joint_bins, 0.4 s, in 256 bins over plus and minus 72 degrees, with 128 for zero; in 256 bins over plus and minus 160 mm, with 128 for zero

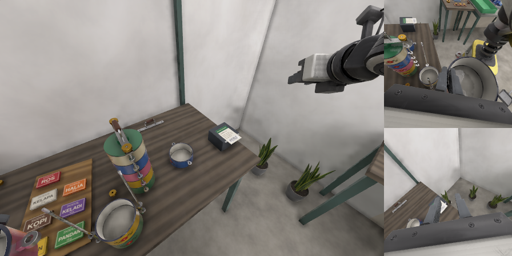R joints 117 80 -100 130 55 -72 -115, 476 -334 435, 81 -14 -58, -17 -99 0, 34. L joints -29 50 61 138 -51 102 -47, 203 263 366, 6 -76 -64, -100 -8 0, 7. Torso joints 482. Base. Head -5 42. Camera 123 -7 602, 74 -6 -67, -9 -100 0

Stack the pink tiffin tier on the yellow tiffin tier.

128 128 128 128 128 128 128 78 132 136 119 121 125 123 125 0 128 128 128 128 128 128
